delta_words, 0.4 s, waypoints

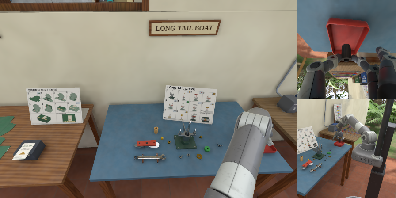R 800 826 593, 56 83 9, -8 -6 100, 26, tips 0 -26 175, 30 95 177, 0 23 178, -30 101 174. Base. Camera 927, 0 63 78, 100 0 0

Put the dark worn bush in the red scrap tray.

R right 4 down 17 away 1 close 14t500513496i500500499m500480492r500500500 B500500500
